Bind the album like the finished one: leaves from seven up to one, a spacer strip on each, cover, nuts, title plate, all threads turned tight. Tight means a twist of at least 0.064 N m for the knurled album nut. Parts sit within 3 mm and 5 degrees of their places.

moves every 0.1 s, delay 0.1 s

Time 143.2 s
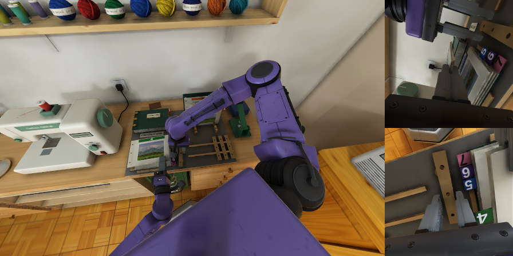C554 R484659327500600499400500497027e555560340 L464647315487500599509600501004e416640197 E469554

R500509500
hold
hold
hold
R500500500500500500485
hold
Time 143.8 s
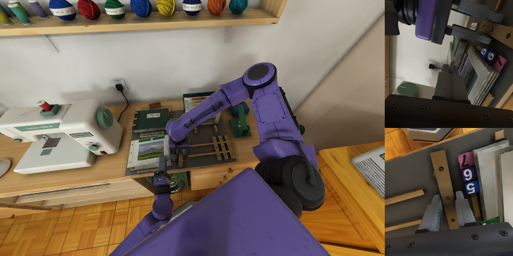C554 R484662327500600499400500497027e553561340 L464647315487500599509600501004e416640197 E469554

hold
hold
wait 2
R500494500
R500485500e507496499
R500470500
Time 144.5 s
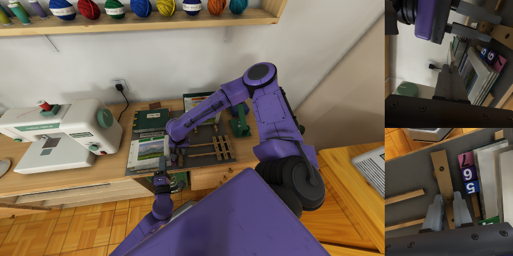C554 R484661328500600499400500497020e553561340 L464647315487500599509600501004e416640197 E469554

R499456499
R496446499e511473492
R490444498500499500500e506474492
R474454496500498499500e484477494
R458469493500496499500e464484497
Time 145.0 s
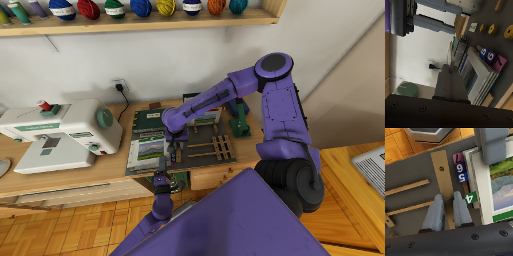C554 R482643327499600500400499497020e557553338 L464647315487500599509600502004e416640197 E469554

R443483491500495499500e447492498
R434492489500495500500e438500496
R431501488500496501500e435506493
R431509488500496501500e434513490
R434516489500496501500e438520488
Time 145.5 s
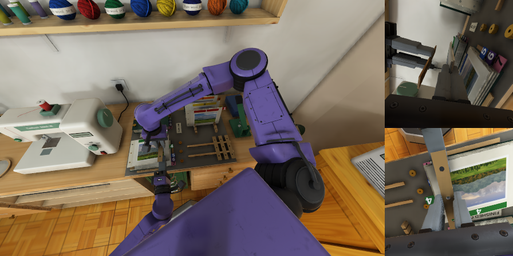C554 R459638324501600500400501491020e538550336 L464647315487500599509600501004e416640197 E469554

R439518490e444523486
R454516492
R469511495500499502500
hold
R494503499500499501500
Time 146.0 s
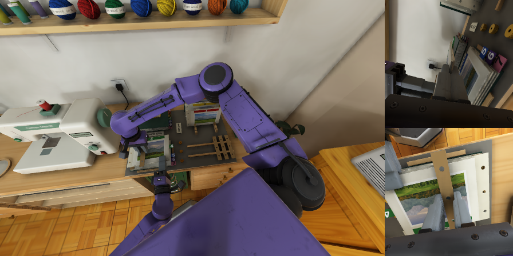C554 R440643321501600499401501488020e518557332 L464647315487500599509600501004e417640197 E469554

hold
hold
hold
hold
L500501500
L499502500500501500500
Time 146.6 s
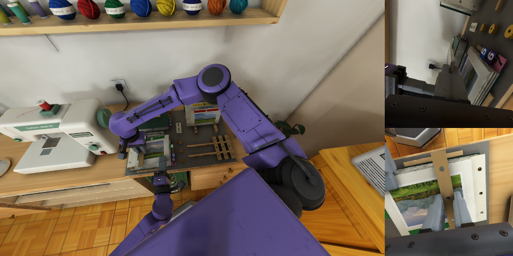C554 R439644320500600499401500487020e516558331 L464647315487500599509600501004e416640197 E469554

L499506500
L499509500
L500511500
L500511500
L500509500
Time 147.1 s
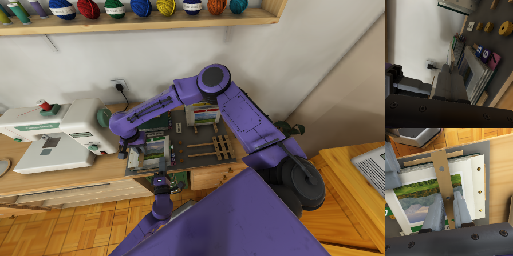C554 R439644320500600499401500487020e516558331 L463650315488500599509600501004e416640197 E469554

hold
hold
L500501500
hold
hold
hold
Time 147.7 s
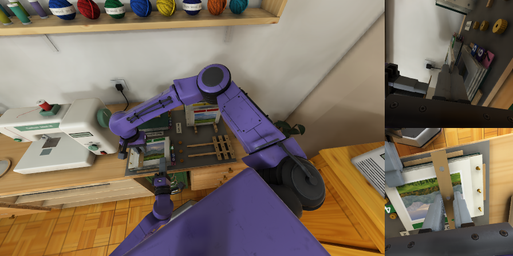C554 R439644320500600499401500487020e516558331 L463651315488500599509600501004e416640197 E469554

L500504500
L500508500
L500511500
L500510500
L500507500
L501504500500500500510
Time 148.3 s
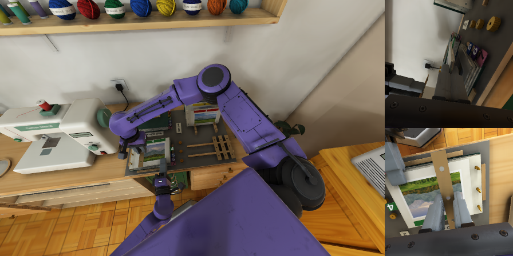C554 R439644320500600499401500487020e516558331 L463654315488500599509600501004e416640197 E469554

hold
hold
hold
L502500499
L509500499
L518500498
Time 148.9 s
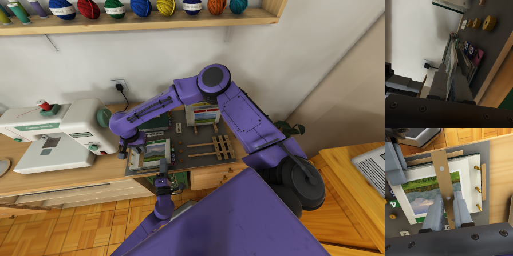C554 R439644320500600499401500487020e516558331 L464655315488500599509600501014e417640197 E469554

L529500498
L536500495
L537499487
L533498479
R500500500 L524497474
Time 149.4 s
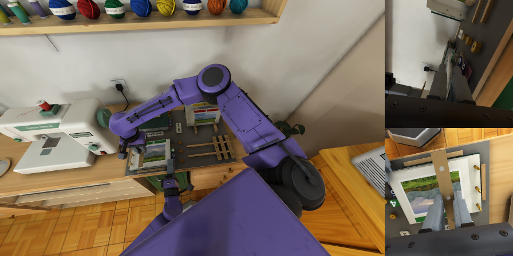C554 R439644320500600499401500487020e516558331 L474655313488500599509600501014e423643198 E469554

L516496474
L508497481
hold
hold
L501500499
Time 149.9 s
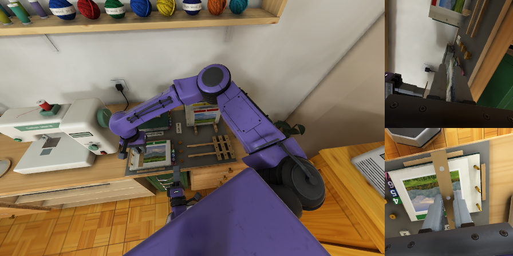C554 R439644321500600500401500487020e516558331 L481654305488500599509600501014e426643194 E469554

hold
hold
R493501501
R484503503
R470506505
R460508506
